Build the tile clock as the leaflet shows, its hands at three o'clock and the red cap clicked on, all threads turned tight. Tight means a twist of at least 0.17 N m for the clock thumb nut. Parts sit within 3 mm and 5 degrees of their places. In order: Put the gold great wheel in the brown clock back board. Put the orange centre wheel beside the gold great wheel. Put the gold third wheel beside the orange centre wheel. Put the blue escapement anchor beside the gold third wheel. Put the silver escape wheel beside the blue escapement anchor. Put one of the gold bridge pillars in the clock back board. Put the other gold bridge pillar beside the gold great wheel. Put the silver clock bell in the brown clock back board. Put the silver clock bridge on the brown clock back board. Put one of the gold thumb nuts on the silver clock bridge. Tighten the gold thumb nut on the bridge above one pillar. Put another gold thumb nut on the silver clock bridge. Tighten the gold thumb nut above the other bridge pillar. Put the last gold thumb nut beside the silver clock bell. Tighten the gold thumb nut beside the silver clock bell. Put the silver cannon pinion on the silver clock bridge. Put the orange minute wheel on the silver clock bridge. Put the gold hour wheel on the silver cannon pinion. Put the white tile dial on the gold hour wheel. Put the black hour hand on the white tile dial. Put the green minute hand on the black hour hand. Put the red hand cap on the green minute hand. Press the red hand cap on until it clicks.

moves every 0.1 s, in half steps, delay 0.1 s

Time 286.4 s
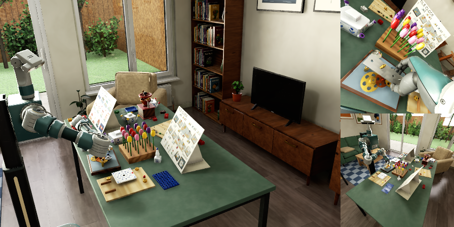C522 R381725666498600497593503536033t515523624i523571625m506571625r490543556l478542551e402680588

hold
hold
R497504500
R497512500
R498526499
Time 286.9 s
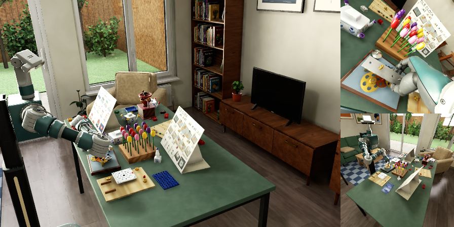C522 R381726666498600497593503536033t514523624i524570626m507571625r490543556l478542551e402680588

R498534499
R498530499
R498520499
hold
hold
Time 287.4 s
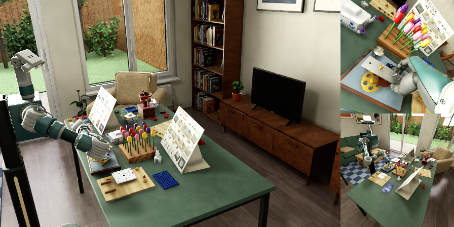C522 R381733666498600497593503536033t514523624i524570626m507571625r490543556l478542551e400683587

R497500500
Rt502517496
hold
hold
hold
